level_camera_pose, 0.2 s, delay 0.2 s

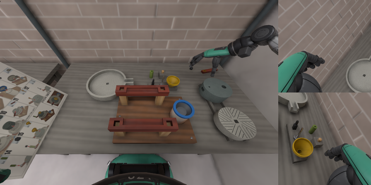R 344 329 410, -1 100 1, -71 -1 70, 96, tips 15 -13 123, 21 105 125, 4 106 126, -13 106 121, -29 104 102. L -380 50 270, 10 97 23, -41 26 -88, 96, tips 15 12 123, 21 -104 125, 4 -106 125, -12 -107 122, -28 -101 104. Base. Head 0 42. Camera 513, 0 80 61, 100 0 0
R586582353499600501429499570096t500500500i500500500m500500500r500500500l500500500 L405513318510597523459526412096t500500500i500500500m500500500r500500500l500500500 B500500500 E500500

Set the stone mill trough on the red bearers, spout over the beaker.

R577580359494599492444503583090t500507502i500495501m500494500r500494500l501497502 L404522322515598515478518404088t500493501i500505500m500507500r500507500l500502501 E501500
